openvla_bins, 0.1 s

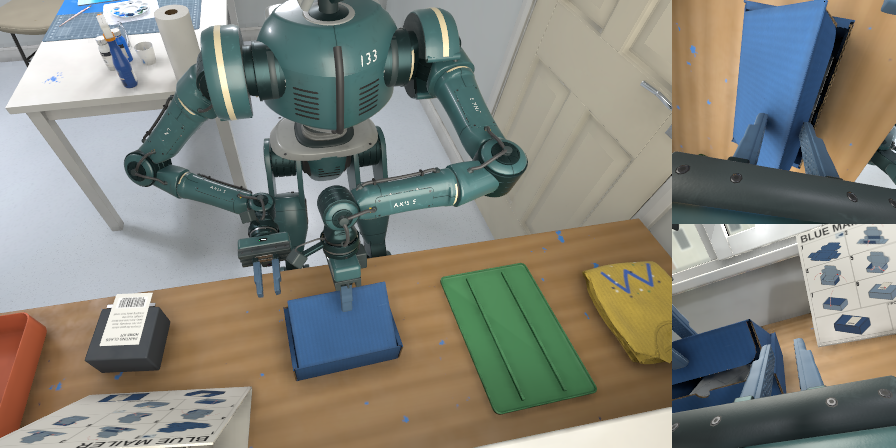R -138 134 818, 17 81 -56, -98 16 -7, 24. L 16 143 787, 6 81 58, -21 -56 80, 39. Base. Camera 1576, 0 -62 -79

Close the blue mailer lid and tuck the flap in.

128 128 128 128 128 128 56 128 129 130 116 130 126 85 128 128 128
